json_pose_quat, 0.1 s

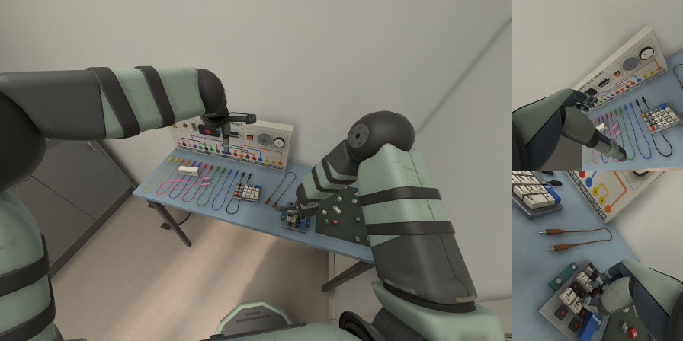R 464 -221 44, -9 5 -99, 91 -40 -10, 12, tips 13 20 105, 13 52 103, 5 37 62, -8 34 55. L 569 27 361, 0 0 -100, -100 0 0, 81, tips 13 10 103, 18 -89 104, 3 -89 105, -11 -90 102. Base. Camera 130 -10 685, 68 -9 -73, -13 -99 0
{"right": {"position": [0.464, -0.221, 0.044], "rotation": [0.047, -0.836, -0.547, 0.024], "gripper": 0.012, "thumb": [0.013, 0.020, 0.105], "index": [0.013, 0.052, 0.103], "middle": [0.005, 0.037, 0.062], "ring": [-0.008, 0.034, 0.055]}, "left": {"position": [0.569, 0.027, 0.361], "rotation": [0.000, -0.707, 0.707, 0.000], "gripper": 0.081, "thumb": [0.013, 0.010, 0.103], "index": [0.018, -0.089, 0.104], "middle": [0.003, -0.089, 0.105], "ring": [-0.011, -0.090, 0.102]}, "base": [0.000, 0.000, 0.000]}

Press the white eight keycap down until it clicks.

{"right": {"position": [0.458, -0.218, 0.039], "rotation": [0.059, -0.834, -0.547, 0.036], "gripper": 0.018, "index": [0.012, 0.066, 0.106]}, "left": {"position": [0.571, 0.027, 0.360], "rotation": [0.000, -0.707, 0.707, 0.001]}}
